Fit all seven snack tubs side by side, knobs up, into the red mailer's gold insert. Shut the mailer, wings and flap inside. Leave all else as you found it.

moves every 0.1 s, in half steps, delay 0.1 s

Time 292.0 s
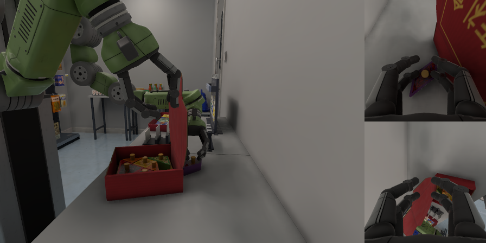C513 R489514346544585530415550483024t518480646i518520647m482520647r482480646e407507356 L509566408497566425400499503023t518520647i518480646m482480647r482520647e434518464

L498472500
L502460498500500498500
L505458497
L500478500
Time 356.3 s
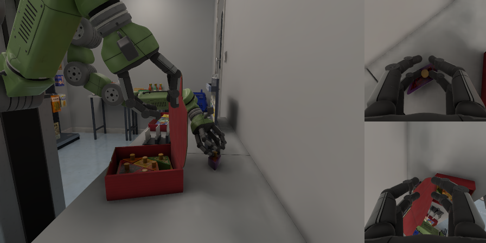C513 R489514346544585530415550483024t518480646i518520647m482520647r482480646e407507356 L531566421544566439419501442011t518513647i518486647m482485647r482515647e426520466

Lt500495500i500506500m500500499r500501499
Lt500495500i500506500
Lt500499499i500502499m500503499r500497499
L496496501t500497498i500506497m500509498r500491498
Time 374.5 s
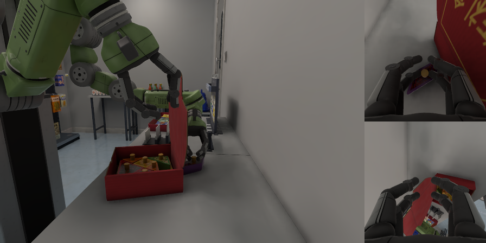C513 R489514346544585530415550483024t518480646i518520647m482520647r482480646e407507356 L509566409497565424400500503008t518511647i518487647m482484647r482514647e434516464

Lt500495500i500505500
Li500505500
Lt500499499i500501499m500502499r500499499
L500490502500496500500t500496498i500506497m500507498r500494498
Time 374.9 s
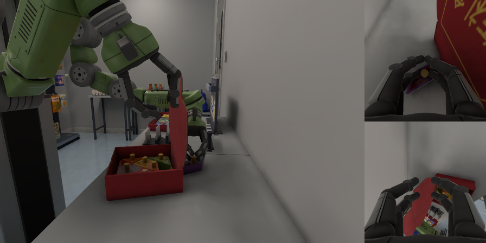C513 R489514346544585530415550483024t518480646i518520647m482520647r482480646e407507356 L509566409497565424400500503000t518505647i518491647m482483647r482515646e434516464

L505474505500490500500t500494497i500508496m500510497r500491497
L517464513500478500500t500496498i500505498m500506498r500495499
L535464524500464500500
L549476531500454500500
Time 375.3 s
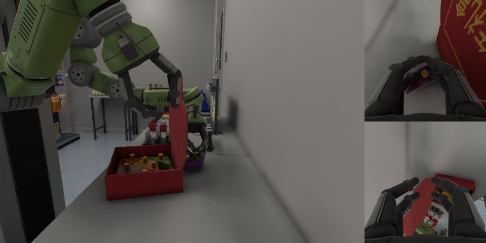C513 R490514346544585530415550483024t518480646i518520647m482520647r482480646e407507356 L511562410503565424400500495000t518504646i518492646m482485646r482514646e432515465

L558486535500448500500
L558502537500446500500
L559514539500448498500
L545526530500458498500t500497498i500504498
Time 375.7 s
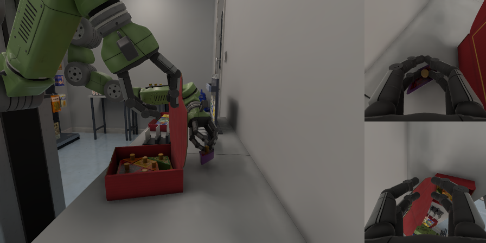C513 R489514346544585530415550483024t518480646i518520647m482520647r482480646e407507356 L523560417529566430408499461000t518505646i518492646m482485646r482514647e428516466

L526532517502472498500
L509528506502484500500
L500514502t500498499
hold
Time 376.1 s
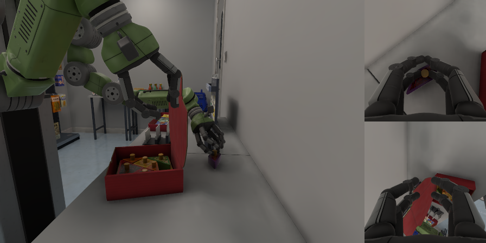C513 R489514346544585530415550483024t518480646i518520647m482520647r482480646e407507356 L531566421544566438419500442000t518505646i518492646m482485646r482514647e426519466

Li500503499
hold
Lt500499499i500502499m500503499r500496498
Lt500506500i500496500m500500499r500500499
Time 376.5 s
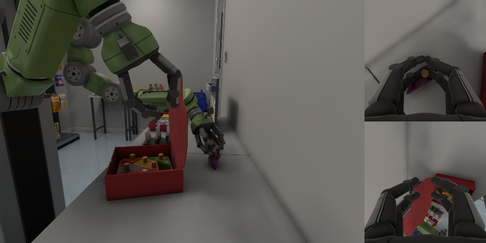C513 R489514346544585530415550483024t518480646i518520647m482520647r482480646e407507356 L531566422544566439419500441000t518505646i518492646m482485646r482514647e426519466

Lt500513500i500489500m500496500r500504500
Lt500514501i500488501m500495501r500506501
Lm500495501
Lm500497500r500503500
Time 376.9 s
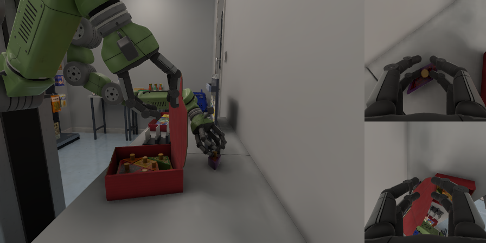C513 R489514346544585530415550483024t518480646i518520647m482520647r482480646e407507356 L531566421544566439419500441019t518518646i518483646m482482647r482518647e426519466

Lt500501500m500499500
hold
L498490500
L498476500
L497462507
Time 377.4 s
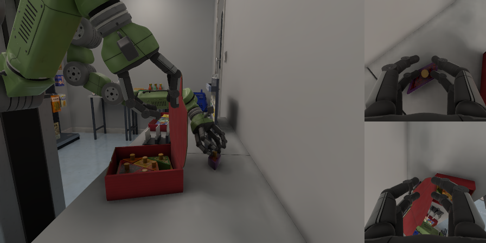C513 R489514346544585530415550483024t518480646i518520647m482520647r482480646e407507356 L531565421544566439419500441024t518520647i518480647m482480647r482520646e426519466

L494454520
L495458515
L497472496500500498500
L501492485
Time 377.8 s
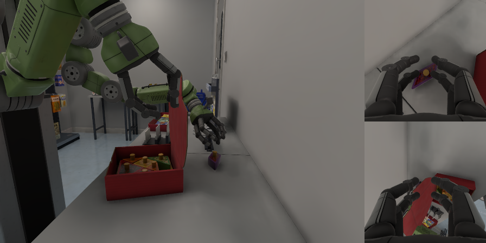C513 R489514346544585530415550483024t518480646i518520647m482520647r482480646e407507356 L530557424544566439419500441024t518520647i518480647m482480647r482520646e425517466

L502514487
L501520494
hold
hold
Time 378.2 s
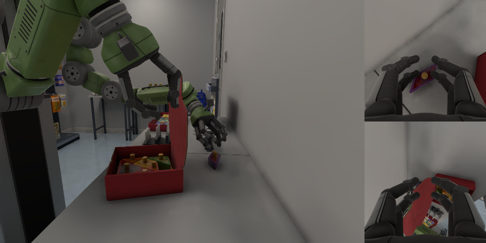C513 R490514346544585530415550483024t518480646i518520647m482520647r482480646e407507356 L531559421545565439419500441024t518520647i518480647m482480647r482520646e425517466

hold
hold
L498514500
L498530500
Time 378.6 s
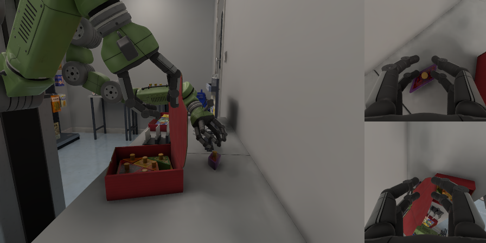C513 R489514346544585530415550483024t518480646i518520647m482520647r482480646e407507356 L530559422545565439419500441024t518520647i518480647m482480647r482520646e425517466

L498536500
L500528500
L498516500
hold
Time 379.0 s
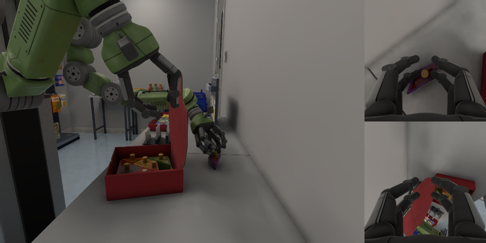C513 R489514346544585530415550483024t518480646i518520647m482520647r482480646e407507356 L531566421545565439419500441024t518520647i518480647m482480647r482520646e426519466

hold
hold
Lt500497500i500503500m500503500r500498500
Lt500495500i500505500m500505500r500495500
Lt500495500i500506500m500505500
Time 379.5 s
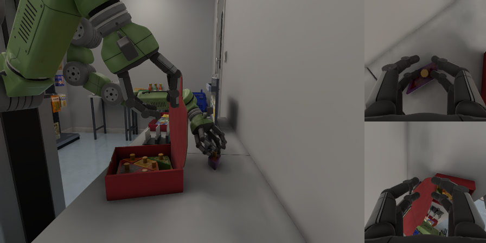C513 R489514346544585530415550483024t518480646i518520647m482520647r482480646e407507356 L530566421545565439419500441022t518519647i518481647m482481647r482519646e426519466

Lt500495500i500506500m500505500r500495500
Lt500495500i500506500m500506500r500495500
Lt500495500i500506500m500506500r500495500
Lt500495500i500506500m500500499r500500499
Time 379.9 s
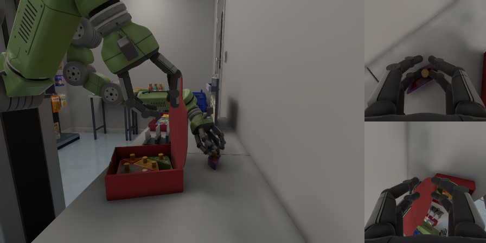C513 R489514346544585530415550483024t518480646i518520647m482520647r482480646e407507356 L530566421545565439419500441010t518513647i518487647m482485647r482515647e426519466

Lt500495500i500506500m500500499r500500499
Lt500495500i500506500
Lt500499500i500502499m500504499r500497500
L498496500500502500500t500497498i500507496m500509497r500492497
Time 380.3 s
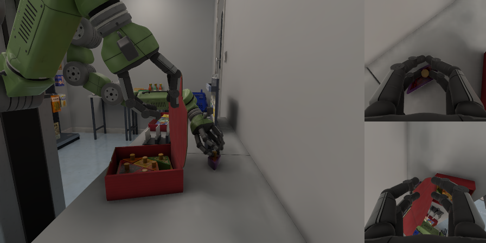C513 R489514346544585530415550483024t518480646i518520647m482520647r482480646e407507356 L530567421545565439419500441000t518507647i518493648m482485647r482516647e426519466

L496486501500506500500t500498498i500505497m500507498r500494498
L493474497500512500500i500504498r500494498
L479468488500524500500
L463470479500532500500
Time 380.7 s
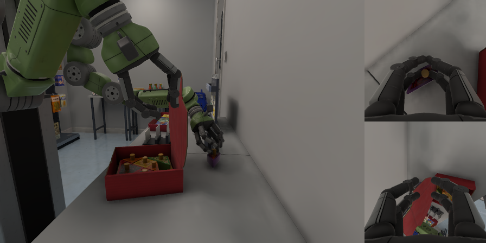C513 R489514346544585530415550483024t518480646i518520647m482520647r482480646e407507356 L529563421541566436416500446000t518507646i518494646m482486647r482514646e426518466

L456476476498538500500
L454488475498540500500
L456494474500540500500
L456500474500540500500
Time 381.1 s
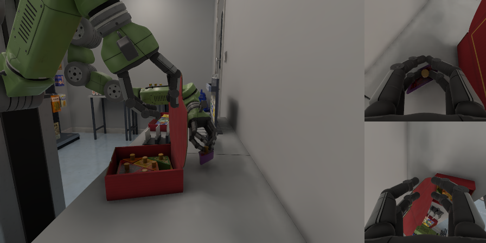C513 R489514346544585530415550483024t518480646i518520647m482520647r482480646e407507356 L521560416525565428406500467000t518507646i518494646m482487647r482514646e429516466

L456508474500540500500
L454518475500536500500
L464526481500526500500
L477530488500514500500
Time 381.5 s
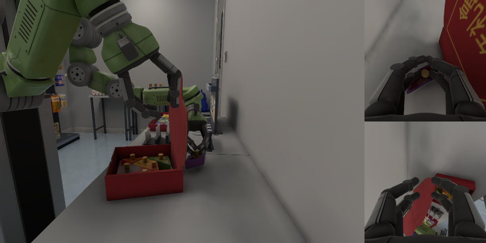C513 R490514346544585530415550483024t518480646i518520647m482520647r482480646e407507356 L511563410503565424400501497000t518507646i518494646m482487647r482514646e432515465

L489522496
L496508501500502500500
hold
hold
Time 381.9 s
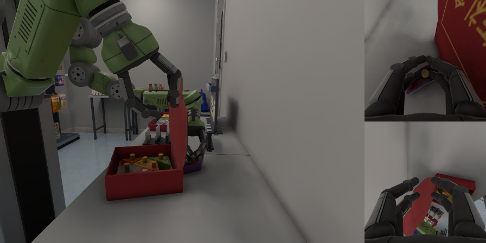C513 R489514346544585530415550483024t518480646i518520647m482520647r482480646e407507356 L509567409500565424400501501000t518507646i518494646m482487647r482514646e433516464

L498498500
Lt500498499
Lt500502500i500499499m500503499r500497499
Lt500508500i500491500m500497499r500502499
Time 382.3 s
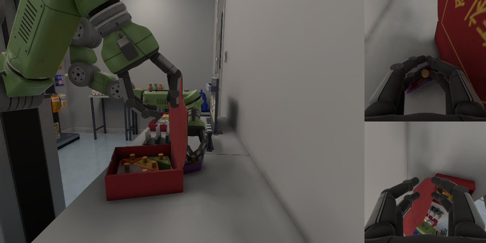C513 R489514346544585530415550483024t518480646i518520647m482520647r482480646e407507356 L509567409499565424400501501000t518508646i518494646m482487647r482514646e433516464

Lt500512501i500486501m500494500r500505500
Li500487501m500494500r500505500
Lt500506500m500495500r500505500
Lm500498500r500502500
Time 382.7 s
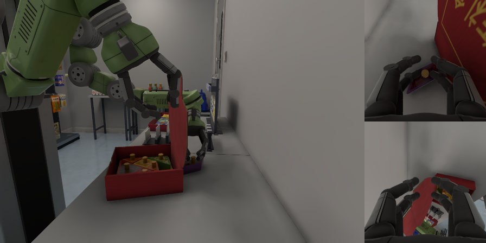C513 R489514346544585530415550483024t518480646i518520647m482520647r482480646e407507356 L509566409500565424400501501021t518519647i518482647m482481647r482519646e433516464

hold
L498496500
L498484500
L498468500498500500500
L499454504490502500500
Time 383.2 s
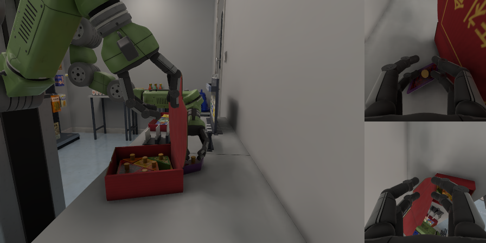C513 R489514346544585530415550483024t518480646i518520647m482520647r482480646e407507356 L509565409499565424400500501024t518520646i518480647m482480647r482520646e433516464

L500450510484502501500
L500464520
L499480527498502500500
L497500515508504500500
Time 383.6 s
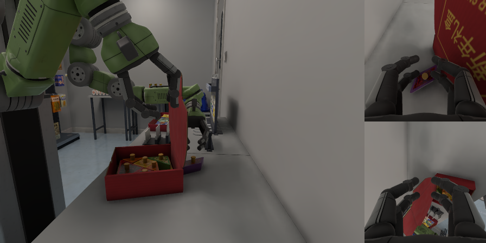C513 R489514346544585530415550483024t518480646i518520647m482520647r482480646e407507356 L509556411499560420400500502024t518520646i518480647m482480647r482520646e433514466

L497514496515502501500
L498518482
L499512476504500499500
L500504482
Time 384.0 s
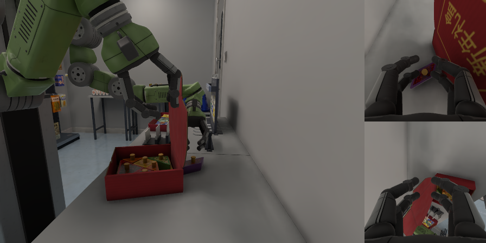C513 R489514346544585530415550483024t518480646i518520647m482520647r482480646e407507356 L509558411497565424400499503024t518520646i518480647m482480647r482520646e434513465

L498500492
hold
hold
L496514503
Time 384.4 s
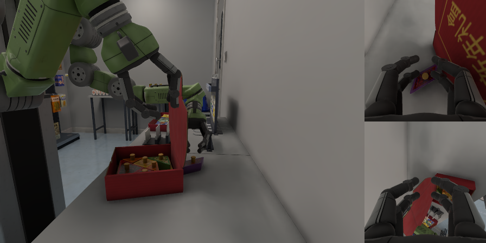C513 R489514346544585530415550483024t518480646i518520647m482520647r482480646e407507356 L509559409497565424400500503024t518520646i518480647m482480647r482520646e434513464

L496528503
L496534503
L498530502
L498518500
